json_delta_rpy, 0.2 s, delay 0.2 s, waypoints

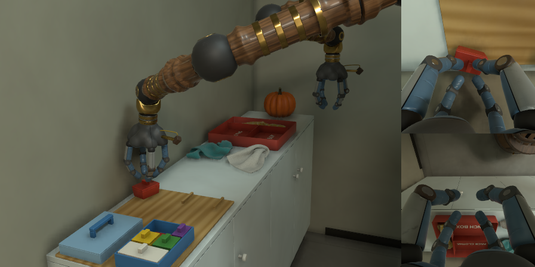R 372 -530 947, 0 0 -100, 70 71 0, 51, tips 0 -35 179, 35 0 179, 0 35 179, -35 0 179. L 833 191 844, 12 0 -99, -70 70 -9, 32, tips 0 26 179, 26 0 178, 0 -26 179, -26 0 178. Base. Camera 59 1326 1391, 43 -86 -29, -90 -44 -4

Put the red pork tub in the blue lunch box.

{"right": {"position": {"x": 0.1, "y": 0.5, "z": 0.2}, "thumb": {"thumb_x": 0.0, "thumb_y": -0.1, "thumb_z": 0.0}, "index": {"index_x": -0.1, "index_y": 0.0, "index_z": 0.0}, "middle": {"middle_x": 0.0, "middle_y": 0.5, "middle_z": 0.3}, "ring": {"ring_x": 0.1, "ring_y": 0.1, "ring_z": 0.0}}, "left": {"position": {"x": 0.0, "y": 0.6, "z": -2.1}, "grip": 0.17, "thumb": {"thumb_x": 0.0, "thumb_y": 0.0, "thumb_z": -0.2}, "index": {"index_x": 0.4, "index_y": 0.0, "index_z": -0.4}, "middle": {"middle_x": 0.0, "middle_y": -0.6, "middle_z": 0.1}, "ring": {"ring_x": -0.8, "ring_y": 0.0, "ring_z": -0.4}}, "base": {"forward": 0.3, "left": 1.0, "turn_left": 0.0}}
